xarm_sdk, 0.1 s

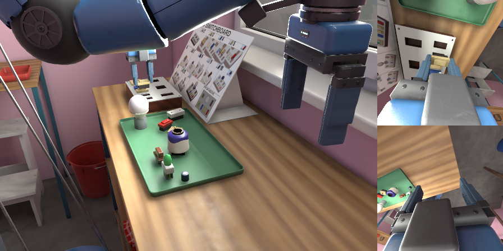R 570 -294 279, 0 0 -100, 0 -100 0, 94. L 360 407 106, 0 -1 -100, -98 -22 0, 44. Base. Camera 356 -625 457, 14 87 -46, 99 -17 -2
right.set_servo_cartesian([569.9, -294.3, 279.1, -180.0, 0.0, 0.0])
right.set_gripper_position(850)
left.set_servo_cartesian([360.2, 406.8, 106.3, 179.9, -0.4, -77.5])
left.set_gripper_position(395)
base.move(0.0, 0.0, 0.0)

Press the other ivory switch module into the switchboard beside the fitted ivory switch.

right.set_servo_cartesian([569.8, -294.8, 279.0, -180.0, 0.0, 0.0])
left.set_servo_cartesian([361.4, 419.7, 86.9, 180.2, 0.2, -78.5])
left.set_gripper_position(305)
base.move(0.1, -0.1, 0.0)
